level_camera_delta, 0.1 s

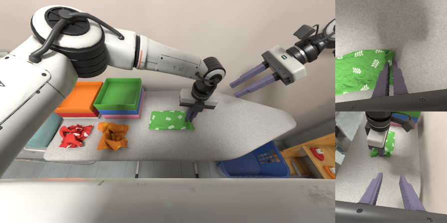R 273 313 328, -64 77 0, 0 0 100, 44. L 99 450 273, -9 100 1, 99 9 -6, 9. Base. Head 0 55. Camera 1343, 0 82 57, 100 0 0

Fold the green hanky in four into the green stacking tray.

R500500500 L499498500500500499496 B500500500 E500500
